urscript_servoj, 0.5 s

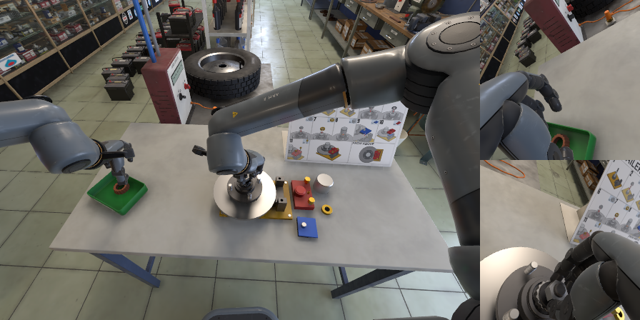R joints 103 38 -104 103 -108 81 -52, 490 -33 988, -1 1 -100, 78 -62 -2, 15, tips 14 30 123, 25 64 124, 6 59 123, -13 40 62. L joints 110 101 -122 124 -119 50 -109, 489 304 1038, 1 0 -100, -97 -26 -1, 29, tips 18 -16 108, 27 -78 109, 6 -44 75, -13 -40 66. Torso joints 727. Head -2 49. Camera 127 -2 1479, 66 -3 -75, -4 -100 0
servoj([1.8013, 0.6547, -1.8220, 1.7891, -1.8915, 1.4096, -0.9156]) # right
rq_move(216) # right
set_thumb([0.014, 0.030, 0.123]) # right
set_index([0.025, 0.064, 0.124]) # right
set_middle([0.006, 0.059, 0.123]) # right
set_ring([-0.013, 0.040, 0.062]) # right
servoj([1.9279, 1.7688, -2.1282, 2.1643, -2.0789, 0.8662, -1.8997]) # left
rq_move(178) # left
set_thumb([0.018, -0.016, 0.108]) # left
set_index([0.027, -0.078, 0.109]) # left
set_middle([0.006, -0.044, 0.075]) # left
set_ring([-0.013, -0.040, 0.066]) # left
set_torso([0.727])
set_head([-0.0375, 0.8509])

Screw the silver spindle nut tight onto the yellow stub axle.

servoj([1.6567, 0.4453, -1.7351, 1.2817, -1.4887, 1.7915, -0.3044]) # right
rq_move(255) # right
set_thumb([0.021, 0.053, 0.115]) # right
set_index([0.024, 0.053, 0.121]) # right
set_middle([0.006, 0.052, 0.120]) # right
set_ring([-0.013, 0.041, 0.058]) # right
servoj([1.9263, 1.7603, -2.1279, 2.1579, -2.0763, 0.8642, -1.8980]) # left
set_thumb([0.018, -0.015, 0.108]) # left
